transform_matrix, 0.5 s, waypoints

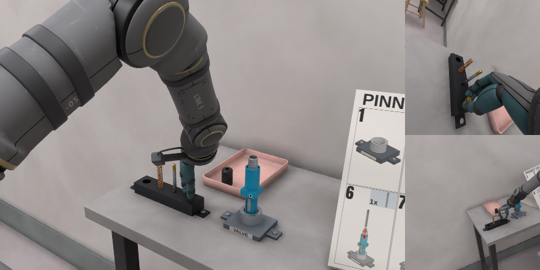R 569 115 843, 0 0 -100, 71 71 0, 9, tips 13 28 104, 20 50 106, 6 49 105. Base. Camera -23 -360 1284, 74 55 -39, 59 -80 -1
matrix: -0.709 0.705 0.004 0.569 0.705 0.709 0.003 0.115 -0.001 0.005 -1.000 0.843; gripper: 0.009; thumb: 0.013 0.028 0.104; index: 0.020 0.050 0.106; middle: 0.006 0.049 0.105
base: 0.000 0.000 0.000

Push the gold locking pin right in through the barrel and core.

matrix: -0.709 0.705 0.004 0.569 0.705 0.709 0.002 0.115 -0.001 0.005 -1.000 0.843; gripper: 0.000; thumb: 0.013 0.034 0.103; index: 0.020 0.046 0.105; middle: 0.005 0.046 0.105
